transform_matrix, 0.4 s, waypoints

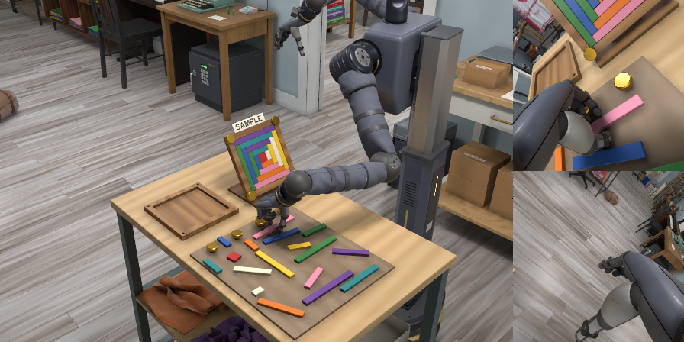R 437 52 341, 0 0 -100, 100 0 0, 96, tips 15 -12 123, 21 106 124, 4 106 125, -13 107 122, -28 104 102. L 66 599 24, 0 1 -100, -99 15 0, 16, tips 15 -25 124, 15 -68 125, 6 -44 74, -10 -40 66, -22 -39 60. Base. Camera -774 1639 992, 57 -65 -51, -76 -65 -2
right matrix: 0.000 1.000 0.000 0.437 1.000 0.000 0.002 0.052 0.002 0.000 -1.000 0.341; gripper: 0.096; thumb: 0.015 -0.012 0.123; index: 0.021 0.106 0.124; middle: 0.004 0.106 0.125; ring: -0.013 0.107 0.122; little: -0.028 0.104 0.102
left matrix: -0.147 -0.989 0.004 0.066 -0.989 0.147 0.006 0.599 -0.007 -0.003 -1.000 0.024; gripper: 0.016; thumb: 0.015 -0.025 0.124; index: 0.015 -0.068 0.125; middle: 0.006 -0.044 0.074; ring: -0.010 -0.040 0.066; little: -0.022 -0.039 0.060
base: 0.000 0.000 0.000

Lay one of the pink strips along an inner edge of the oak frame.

right matrix: 0.000 1.000 0.000 0.438 1.000 0.000 0.000 0.054 0.000 0.000 -1.000 0.341
left matrix: -0.147 -0.989 0.003 0.066 -0.989 0.147 0.001 0.599 -0.002 -0.003 -1.000 0.022; gripper: 0.008; thumb: 0.015 -0.030 0.125; index: 0.015 -0.063 0.125; middle: 0.006 -0.044 0.073; ring: -0.011 -0.041 0.066; little: -0.021 -0.039 0.060
base: 0.000 0.000 -0.001
